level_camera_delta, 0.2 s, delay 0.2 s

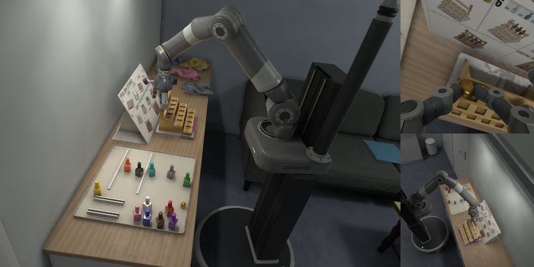R -99 724 1271, 0 100 5, -27 -5 96, 14, tips 0 -19 175, 30 95 176, 0 18 178, -30 95 176. Base. Camera 1687, 8 57 82, 99 -13 0

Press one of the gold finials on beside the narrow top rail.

R500511500500500500486t500522490i500500500m500464481r500500500 B500500500
